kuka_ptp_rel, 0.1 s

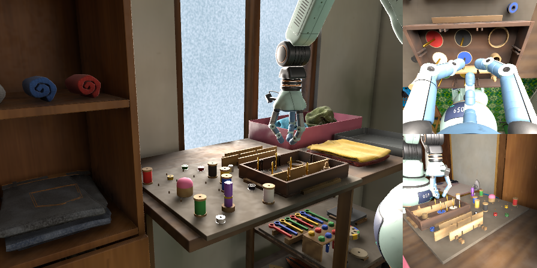R joints 28 19 121 7 33 109, 352 -195 125, 2 -1 -100, -79 -61 -1, 20, tips 0 -18 146, 15 9 146, -15 9 146. Torso joints 277. Base. Camera 1 731 366, 57 -79 -23, -81 -59 -2

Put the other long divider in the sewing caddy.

PTP_REL {A1 -0.03, A2 1.17, A3 -2.11, A4 0.47, A5 1.06, A6 -8.82}
